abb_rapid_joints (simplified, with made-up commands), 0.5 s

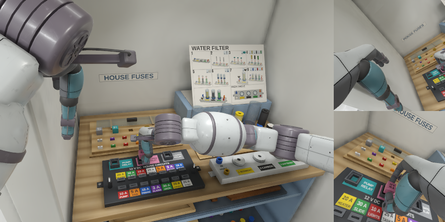R joints 87 17 -73 102 25 -93 87, 743 123 45, 8 13 -99, 98 -21 5, 16, tips 24 32 133, 27 80 135, 8 56 79. L joints 79 72 -14 134 68 -95 38, 575 359 410, 25 9 -96, -97 9 -24, 119, tips 22 14 152, 30 -130 154, 6 -130 154. Torso joints 452. Base. Camera 132 362 650, 75 -41 -52, -44 -90 7
T_ROB_R: MoveAbsJ [87.5,17.3,-73.4,101.7,24.6,-92.5,87.5], v10, fine, tool0;
T_ROB_R: g_MoveTo 15.6;
T_ROB_R: Set_thumb [24.1,32.0,133.0];
T_ROB_R: Set_index [26.7,80.2,135.2];
T_ROB_R: Set_middle [8.5,55.8,79.3];
T_ROB_L: MoveAbsJ [79.0,71.6,-13.8,133.8,67.9,-95.1,38.1], v10, fine, tool0;
T_ROB_L: g_MoveTo 119.0;
T_ROB_L: Set_thumb [21.5,13.7,151.9];
T_ROB_L: Set_index [29.9,-129.7,153.6];
T_ROB_L: Set_middle [5.8,-130.2,154.5];
Set_torso [451.6];
Set_base [0.0,0.0,0.0];

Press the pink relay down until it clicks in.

T_ROB_R: MoveAbsJ [87.9,17.2,-72.9,102.1,25.0,-93.2,87.2], v20, fine, tool0;
T_ROB_R: g_MoveTo 19.5;
T_ROB_R: Set_thumb [24.1,29.9,133.3];
T_ROB_R: Set_index [25.7,86.5,135.2];
T_ROB_R: Set_middle [8.5,54.5,91.7];
